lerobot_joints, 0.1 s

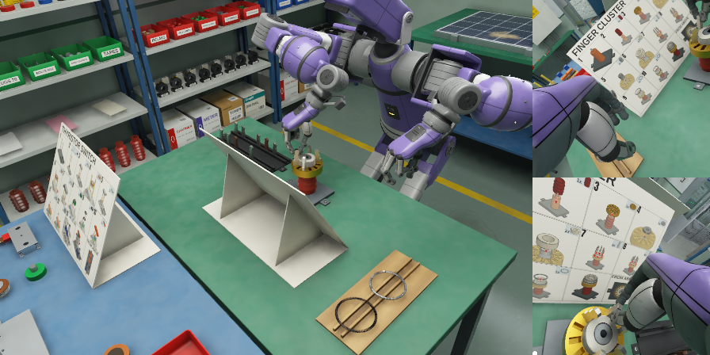R joints 148 15 -105 113 79 -95 126, 486 -9 165, 2 0 -100, 85 -52 2, 2, tips 15 35 124, 16 59 125, 6 45 63, -10 43 56. L joints 150 89 -97 124 94 -70 12, 440 305 204, 1 0 -100, -90 43 -1, 33, tips 15 -22 124, 24 -71 125, 6 -71 125, -10 -40 66. Torso joints 337. Base. Camera 1175 740 794, -49 -65 -58, -76 64 -7
{"right_j1.pos": 148.4, "right_j2.pos": 15.2, "right_j3.pos": -105.2, "right_j4.pos": 112.5, "right_j5.pos": 78.9, "right_j6.pos": -95.3, "right_j7.pos": 125.6, "right_grip.pos": 2, "right_thumb_x.pos": 15.4, "right_thumb_y.pos": 35.2, "right_thumb_z.pos": 123.9, "right_index_x.pos": 15.7, "right_index_y.pos": 58.9, "right_index_z.pos": 125.1, "right_middle_x.pos": 6.5, "right_middle_y.pos": 45.0, "right_middle_z.pos": 63.2, "right_ring_x.pos": -10.0, "right_ring_y.pos": 42.8, "right_ring_z.pos": 55.8, "left_j1.pos": 149.7, "left_j2.pos": 89.3, "left_j3.pos": -97.3, "left_j4.pos": 124.2, "left_j5.pos": 94.3, "left_j6.pos": -69.5, "left_j7.pos": 11.6, "left_grip.pos": 35, "left_thumb_x.pos": 15.1, "left_thumb_y.pos": -22.4, "left_thumb_z.pos": 124.2, "left_index_x.pos": 23.9, "left_index_y.pos": -70.8, "left_index_z.pos": 125.5, "left_middle_x.pos": 5.8, "left_middle_y.pos": -71.1, "left_middle_z.pos": 124.8, "left_ring_x.pos": -10.2, "left_ring_y.pos": -39.8, "left_ring_z.pos": 66.1, "t1.pos": 337.1, "forward.pos": 0.0, "left.pos": 0.0, "turn_left.pos": 0.0}

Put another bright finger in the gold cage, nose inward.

{"right_j1.pos": 148.4, "right_j2.pos": 15.2, "right_j3.pos": -105.2, "right_j4.pos": 112.5, "right_j5.pos": 78.9, "right_j6.pos": -95.2, "right_j7.pos": 125.6, "right_grip.pos": 0, "right_thumb_x.pos": 17.2, "right_thumb_y.pos": 45.3, "right_thumb_z.pos": 120.8, "right_index_x.pos": 17.0, "right_index_y.pos": 49.4, "right_index_z.pos": 122.1, "right_middle_x.pos": 6.4, "right_middle_y.pos": 44.9, "right_middle_z.pos": 63.4, "right_ring_x.pos": -10.0, "right_ring_y.pos": 43.2, "right_ring_z.pos": 55.3, "left_j1.pos": 149.7, "left_j2.pos": 89.3, "left_j3.pos": -97.3, "left_j4.pos": 124.2, "left_j5.pos": 94.3, "left_j6.pos": -69.5, "left_j7.pos": 11.6, "left_grip.pos": 35, "left_thumb_x.pos": 15.0, "left_thumb_y.pos": -22.5, "left_thumb_z.pos": 124.2, "left_index_x.pos": 23.9, "left_index_y.pos": -71.3, "left_index_z.pos": 125.5, "left_middle_x.pos": 5.9, "left_middle_y.pos": -71.5, "left_middle_z.pos": 124.9, "left_ring_x.pos": -10.3, "left_ring_y.pos": -39.8, "left_ring_z.pos": 66.2, "t1.pos": 337.1, "forward.pos": 0.0, "left.pos": 0.0, "turn_left.pos": 0.0}
